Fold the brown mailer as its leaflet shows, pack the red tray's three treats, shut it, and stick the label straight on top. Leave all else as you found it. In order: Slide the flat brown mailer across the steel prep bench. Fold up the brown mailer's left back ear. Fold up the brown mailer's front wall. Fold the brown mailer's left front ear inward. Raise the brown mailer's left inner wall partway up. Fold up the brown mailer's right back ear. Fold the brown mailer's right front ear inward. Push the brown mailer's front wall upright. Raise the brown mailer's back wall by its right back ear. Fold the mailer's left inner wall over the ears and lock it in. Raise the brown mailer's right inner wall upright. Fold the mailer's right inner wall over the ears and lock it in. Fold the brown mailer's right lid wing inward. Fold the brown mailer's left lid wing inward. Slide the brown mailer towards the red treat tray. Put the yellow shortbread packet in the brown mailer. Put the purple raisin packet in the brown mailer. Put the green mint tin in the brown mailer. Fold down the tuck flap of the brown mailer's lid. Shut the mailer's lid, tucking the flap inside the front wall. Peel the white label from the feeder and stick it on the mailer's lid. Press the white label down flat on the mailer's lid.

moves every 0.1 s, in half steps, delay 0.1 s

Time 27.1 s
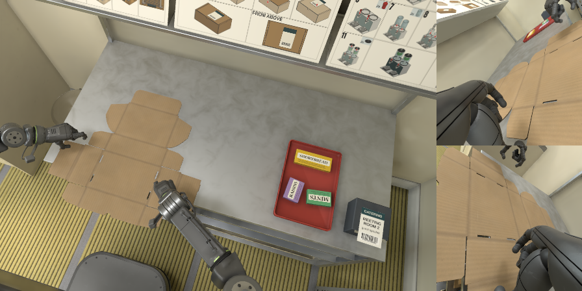C567 R457761314507600497443507582035t513507593i512572594m505537563r492534556l482533550e514698239 L377762364531595507411532467035t513493593i513428594m505463562r492466555l482467550e291705305

R417498510487454487500e462502594 L522500565515534465500
R417500510487454487500e457502593 L522510557513532467500
R417500510487456487500 L520542544511524473500
R417500510484456487500 L519570528508516483500
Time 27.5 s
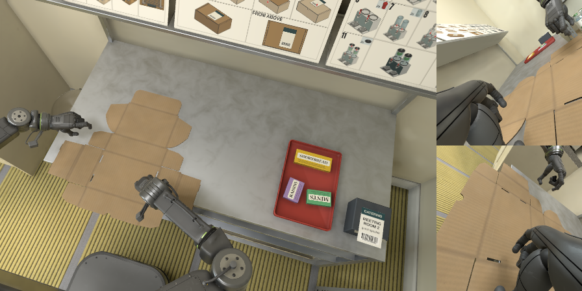C567 R444762316516598492424518563035t513507593i512572594m505537563r492534556l482533550e509699254 L382762375549587506414550487035t513493593i513428594m505463562r492466555l482467550e304716308

R419502509484456487500 L513566513
R425512507487456487500
R441544506490466490500
R458574502494480495500 L501504497
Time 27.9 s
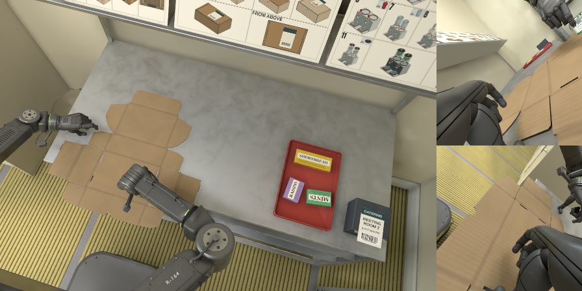C567 R431763318526596489413528541035t513507593i512572594m505537563r492534556l482533550e499700268 L384771378555583505417555492035t513493593i513428594m505463562r492466555l482467550e318722311

R478576500
R492556498
R499534498
R499524498 L502496496
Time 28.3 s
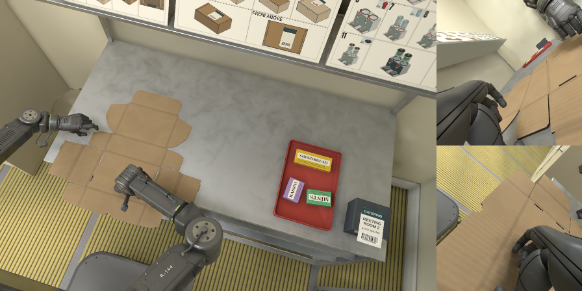C567 R428774319529595488411531535035t513507593i512572594m505537563r492534556l482533550e493706273 L384772378554584505417555492035t513493593i513428594m505463562r492466555l482467550e319722311

R501516497 L513496494
Ri501501501 L527498489
L537498487e507500503
L543498485
